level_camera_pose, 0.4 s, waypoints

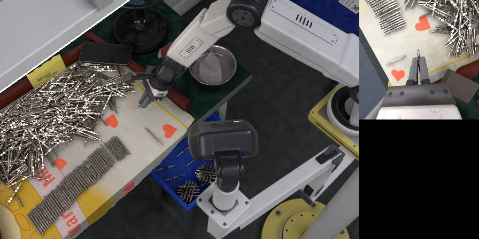R -133 1232 691, -51 83 -22, -39 0 92, 4. Camera 1302, -2 89 46, 100 2 0
R467808423449583478461500592004

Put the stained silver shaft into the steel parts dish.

R498802446444583502504500600000
